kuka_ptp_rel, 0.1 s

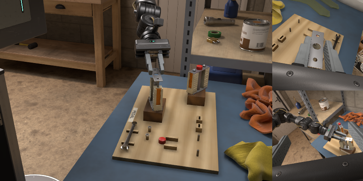R joints 102 44 -53 142 -50 -8 -36, 398 -35 497, 36 90 -23, 91 -40 -14, 110. L joints 85 59 -110 115 0 -6 -102, 572 182 168, 55 -74 -39, -81 -59 0, 25. Torso joints 763. Base. Camera 964 -623 558, -44 77 -46, 87 50 1

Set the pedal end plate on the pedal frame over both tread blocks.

R: PTP_REL {A1 0.05, A2 -0.02, A3 0.00, A4 0.03, A5 -0.02, A6 -0.02, A7 0.07}
L: PTP_REL {A1 -0.35, A2 0.01, A3 -0.09, A4 -0.33, A5 0.32, A6 0.31, A7 -0.31}
L: GRIP(19.3)
